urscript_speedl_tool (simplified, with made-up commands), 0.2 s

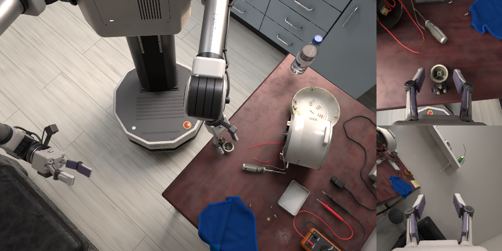R -296 833 139, 89 -13 -43, -33 -84 -43, 63. L 158 1106 305, 43 76 -48, -75 0 -67, 63. Camera 1139, 1 95 33, 100 -1 0

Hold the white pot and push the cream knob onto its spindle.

right: speedl(in_tool([0.000, 0.000, 0.000, 0.00, 0.00, 0.00]), a=5)
right: rq_move(87)
left: speedl(in_tool([-0.012, -0.004, 0.036, 0.00, 0.00, 0.00]), a=5)
left: rq_move(87)
